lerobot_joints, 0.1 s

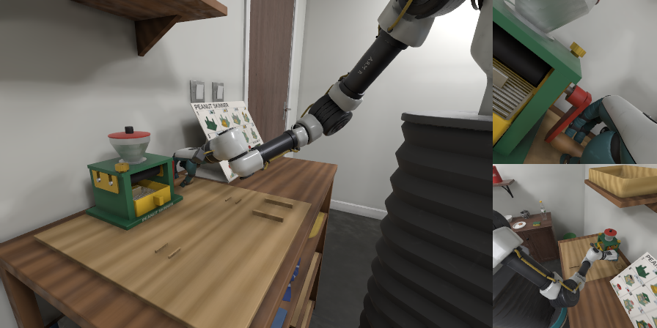R joints -13 41 81 -28 -50 94, 372 -622 44, 21 -37 -90, 45 -79 43, 19, tips 15 28 125, 24 62 126, 6 62 125, -10 40 66, -22 39 60. Torso joints 449. Base. Camera 572 45 303, -53 -79 -29, -83 55 2
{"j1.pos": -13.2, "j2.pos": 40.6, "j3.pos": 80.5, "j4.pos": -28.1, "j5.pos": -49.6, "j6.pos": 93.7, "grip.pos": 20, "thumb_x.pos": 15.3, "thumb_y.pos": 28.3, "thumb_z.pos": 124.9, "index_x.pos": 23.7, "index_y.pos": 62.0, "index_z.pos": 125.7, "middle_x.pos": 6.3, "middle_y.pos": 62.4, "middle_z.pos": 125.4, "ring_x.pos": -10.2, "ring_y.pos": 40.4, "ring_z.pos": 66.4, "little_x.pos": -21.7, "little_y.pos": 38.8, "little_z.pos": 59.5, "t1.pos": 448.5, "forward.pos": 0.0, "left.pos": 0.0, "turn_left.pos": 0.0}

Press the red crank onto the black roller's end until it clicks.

{"j1.pos": -13.3, "j2.pos": 40.4, "j3.pos": 80.7, "j4.pos": -28.3, "j5.pos": -49.8, "j6.pos": 93.8, "grip.pos": 3, "thumb_x.pos": 15.8, "thumb_y.pos": 38.0, "thumb_z.pos": 122.1, "index_x.pos": 23.1, "index_y.pos": 57.7, "index_z.pos": 124.0, "middle_x.pos": 6.3, "middle_y.pos": 60.2, "middle_z.pos": 123.8, "ring_x.pos": -10.2, "ring_y.pos": 40.4, "ring_z.pos": 63.9, "little_x.pos": -20.7, "little_y.pos": 39.8, "little_z.pos": 57.6, "t1.pos": 448.5, "forward.pos": 0.0, "left.pos": 0.0, "turn_left.pos": 0.0}
